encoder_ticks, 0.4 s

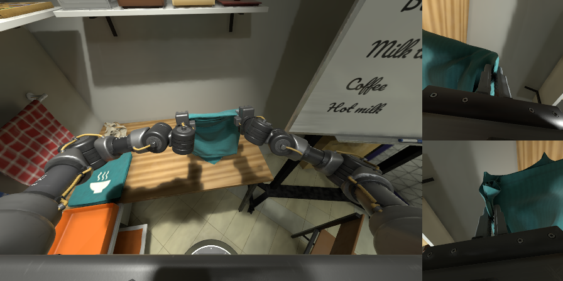R joints 53 32 -66 114 2 -70 -25, 658 -126 418, 93 16 -34, -33 -6 -94, 7. L joints 63 25 -78 117 -19 -100 11, 620 120 419, 93 15 -34, 33 6 94, 8. Torso joints 936. Base. Head 0 49. Camera 128 0 829, 66 0 -75, 0 -100 0
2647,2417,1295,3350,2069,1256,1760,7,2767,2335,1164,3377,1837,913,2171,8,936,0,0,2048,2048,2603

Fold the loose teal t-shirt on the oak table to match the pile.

2657,2378,1388,3305,1953,1271,1787,4,2787,2331,1209,3339,1838,945,2127,7,936,0,0,2048,2048,2603
